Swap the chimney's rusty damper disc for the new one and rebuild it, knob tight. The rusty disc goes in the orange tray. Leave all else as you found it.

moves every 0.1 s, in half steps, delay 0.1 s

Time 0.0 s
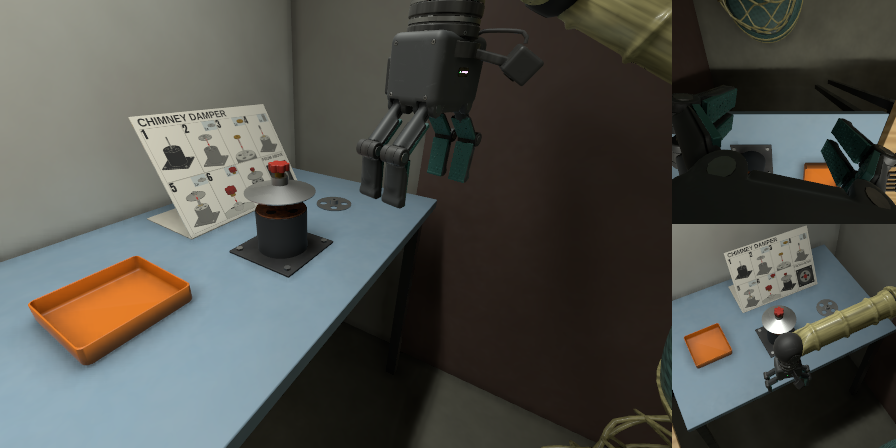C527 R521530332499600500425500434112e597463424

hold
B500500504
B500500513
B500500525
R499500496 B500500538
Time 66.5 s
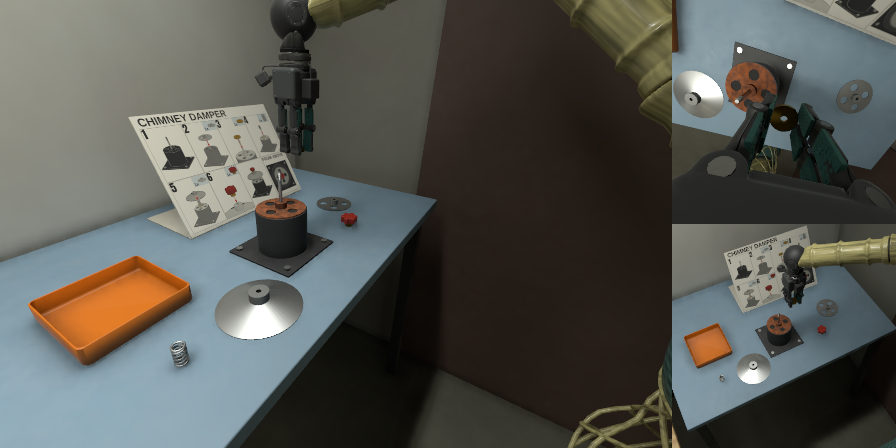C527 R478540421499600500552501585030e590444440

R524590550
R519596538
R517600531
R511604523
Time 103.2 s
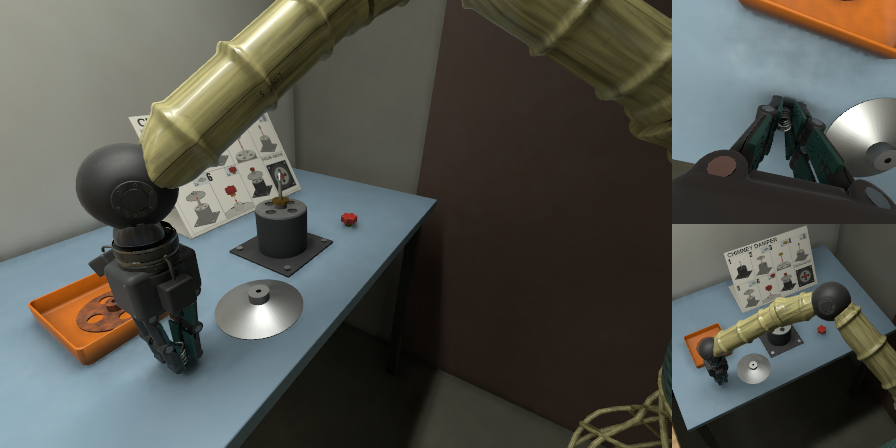C527 R445588324500600500552500585015e530464376

R501470503
R505438516e525462513
R512414533
R517406552
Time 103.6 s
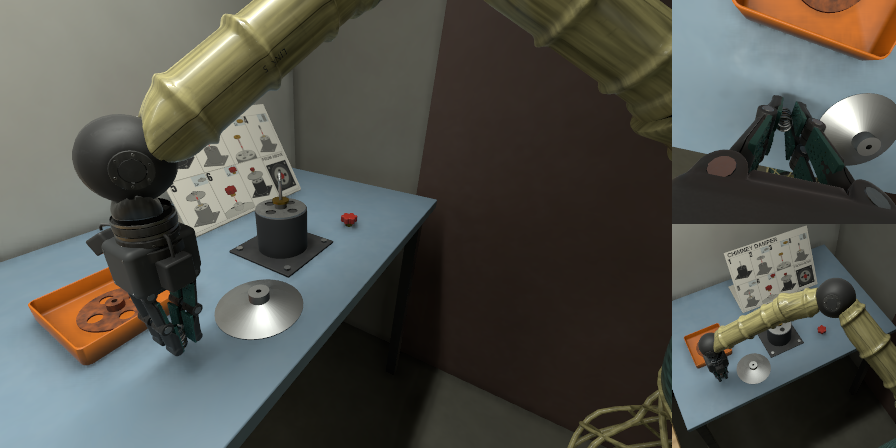C527 R446578326499600500552500585015e533460378

R519412565
R521420576
R524426581
R525430584e555462556
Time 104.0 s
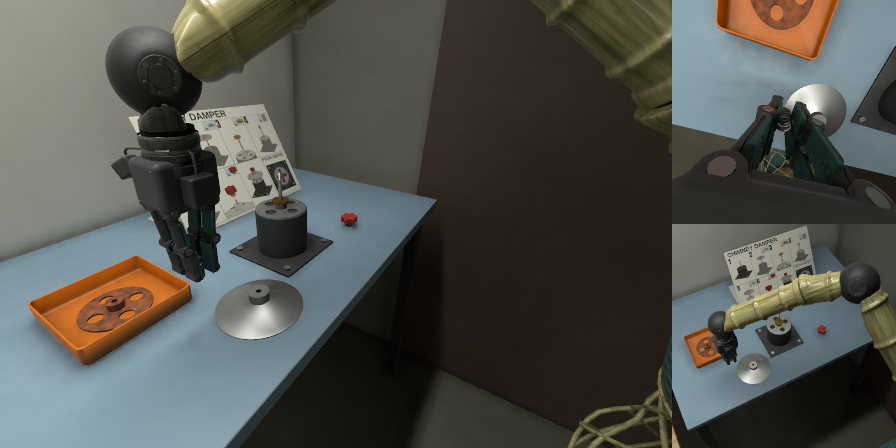C527 R450560341499600500552501585015e544449389

R526436588
R528442594
R529448598
R528454600
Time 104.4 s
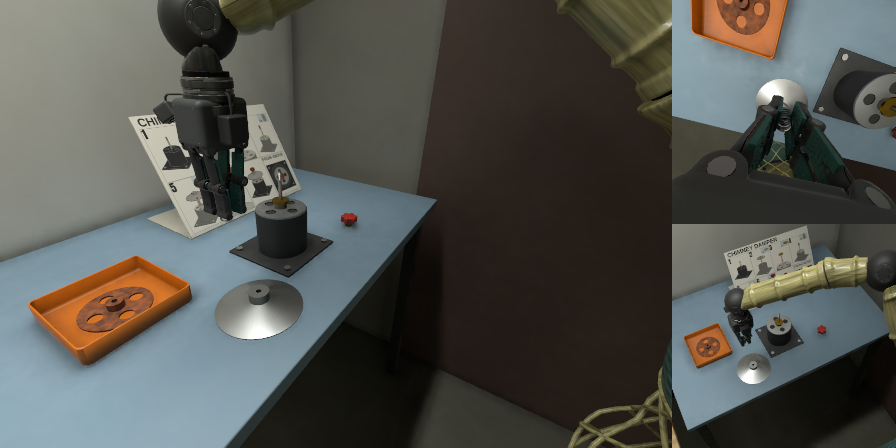C527 R456546361499600500552501585015e556442403

R530460600
R529466602e555490556
R531474603
R530484600
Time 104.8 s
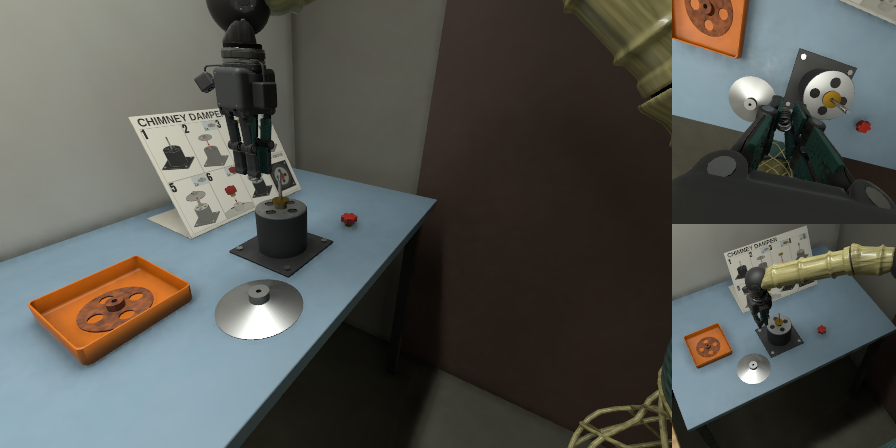C527 R463538383499600499552501585015e569439416

R528494594
R522506575
R515514549
R507516523
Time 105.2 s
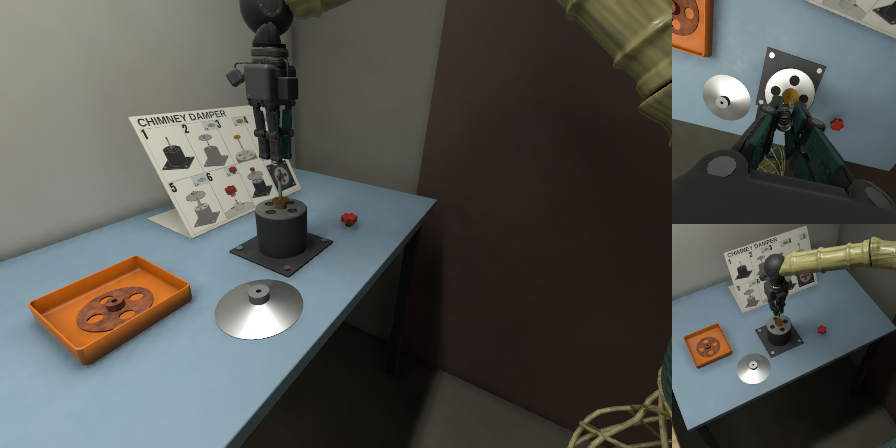C527 R469538401500600499552501585015e578441428

R503518505
R500518500
R498516499
R500510500
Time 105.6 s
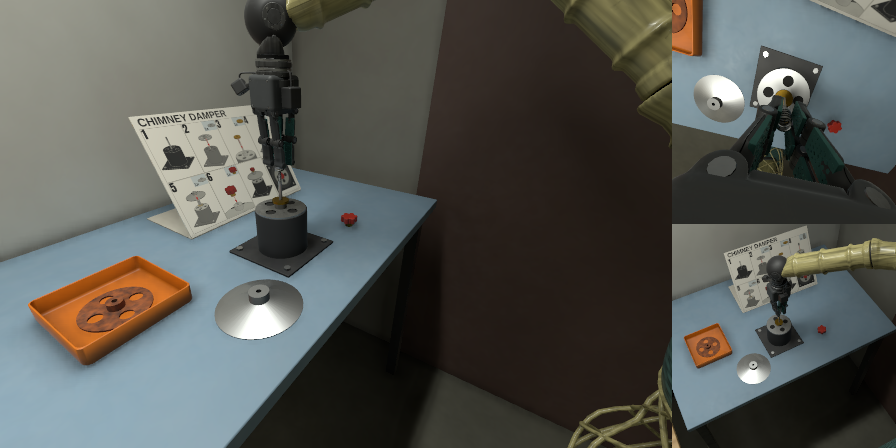C527 R469542403500600500552500585015e579442430

hold
R501498498
hold
R501502498
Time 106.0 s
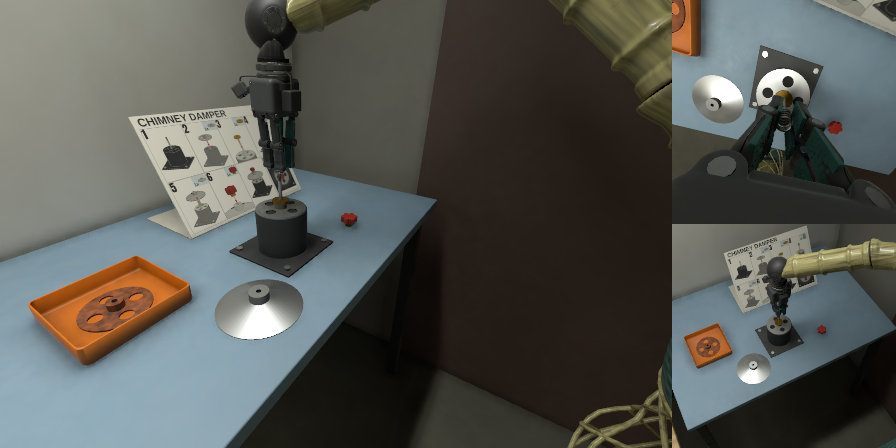C527 R469543403500600500552500585015e578443430

R501520498
R500540500
R498550499
R501550498e484512499
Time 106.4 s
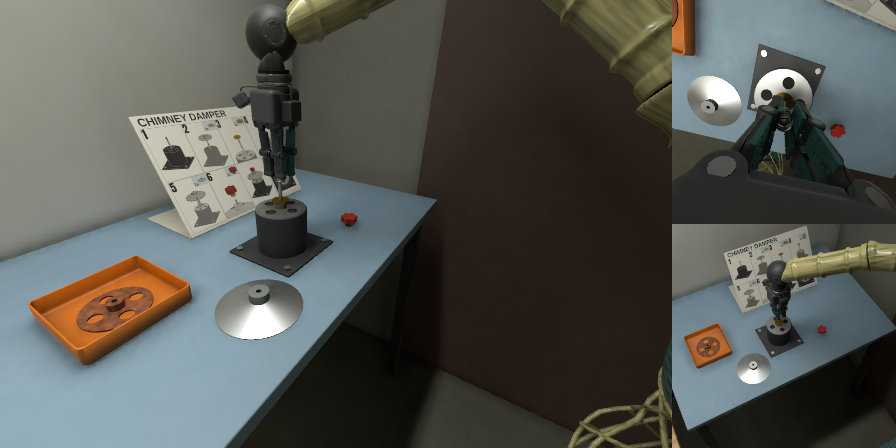C527 R469549403500600500552500585015e577444430

R501542498
R501530498
R500516500
hold
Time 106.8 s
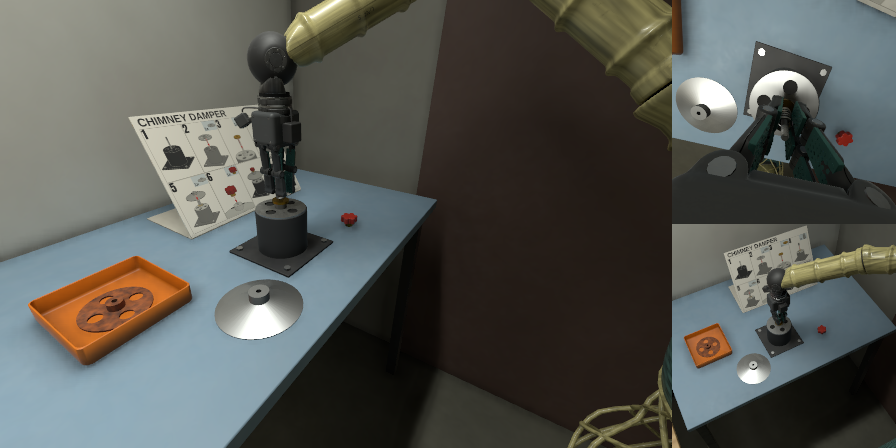C527 R469557403500600500552500585015e574447430

hold
hold
R501500498
R501502498
hold
